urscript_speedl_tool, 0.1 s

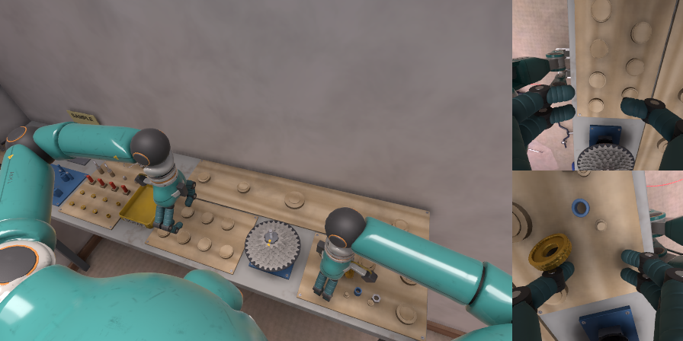R 107 723 284, -2 100 0, -59 -1 -81, 52, tips 0 -35 145, 12 34 146, -12 34 146. L -245 609 413, -2 100 0, 37 1 93, 45, tips 0 32 130, 12 -30 131, -12 -31 131. Base. Camera 749, -8 74 66, 99 10 0

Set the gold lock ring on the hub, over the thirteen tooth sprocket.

speedl(in_tool([0.019, -0.005, -0.010, 0.00, 0.00, 0.17]), a=5) # right
rq_move(149) # right
set_thumb([0.000, 0.000, 0.000]) # right
set_index([0.000, 0.000, 0.000]) # right
set_middle([0.000, 0.000, 0.000]) # right
speedl(in_tool([0.000, 0.000, 0.000, 0.00, 0.00, 0.00]), a=5) # left
rq_move(163) # left
set_thumb([0.000, 0.000, 0.000]) # left
set_index([0.000, 0.000, 0.000]) # left
set_middle([0.000, 0.000, 0.000]) # left
set_base([0.000, 0.000, 0.00])
